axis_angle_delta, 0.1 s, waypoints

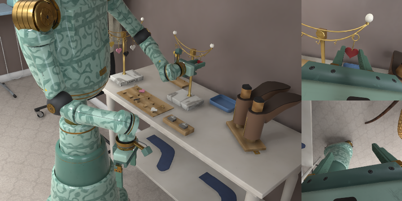R 371 -296 99, 0 0 -100, 0 -100 0, 110. L 476 378 274, 52 85 -1, 85 -52 0, 36. Base. Camera 723 -1097 881, -28 83 -49, 94 33 2

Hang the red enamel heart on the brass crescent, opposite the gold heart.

right position: 0.0 0.0 0.0
left position: 0.5 1.1 -0.1; rotation: -0.73 0.53 -0.44 0.3; gripper: 2.7
base: 0.0 0.0 0.0
